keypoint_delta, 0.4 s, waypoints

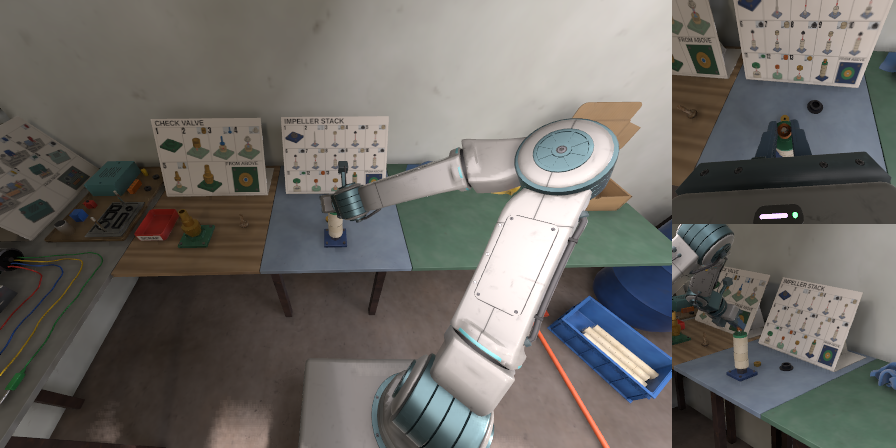R -2 539 587, -17 66 73, 97 0 23, 19. Camera 1525, 0 74 67, 100 0 0

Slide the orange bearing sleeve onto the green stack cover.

R499511499520501505484501496
